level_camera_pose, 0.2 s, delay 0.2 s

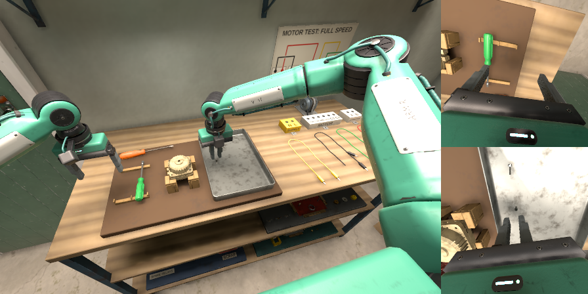R -17 491 486, 0 100 0, 94 0 34, 17. L -358 421 347, 0 100 0, -97 1 -26, 98. Base. Camera 583, 0 68 73, 100 0 0
R496623371500600500594500534017 L410605337500600500403501474098 B500500500

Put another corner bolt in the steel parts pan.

R484613359499600500570500571017
